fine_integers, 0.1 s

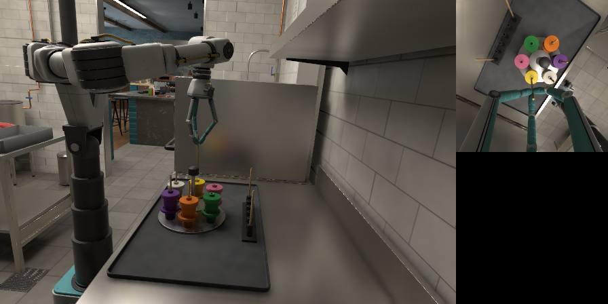R 484 -132 248, -1 1 -100, -100 -2 1, 3, tips 0 -6 199, 8 4 200, -8 4 200. Base. Camera 640 -1026 462, -6 96 -26, 100 8 6
48392,-13248,24785,22396,-21985,-279,284,0,-622,19914,751,412,19976,-786,365,19972,0,0,0

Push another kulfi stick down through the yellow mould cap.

48688,-13298,24112,22356,-21937,-1004,14,0,-532,19884,358,255,19866,-459,213,19871,2,-2,1
